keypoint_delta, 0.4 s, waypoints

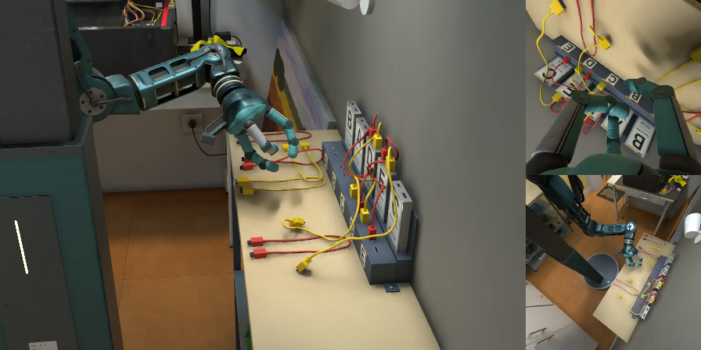R 34 579 1124, 61 73 -30, 12 28 95, 27, tips 0 15 120, 22 13 152, -22 12 152. Base. Camera 688, 0 48 88, 100 0 0

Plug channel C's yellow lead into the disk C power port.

R537546437429524472472515468t500500500i500500500m500500500 B500500500
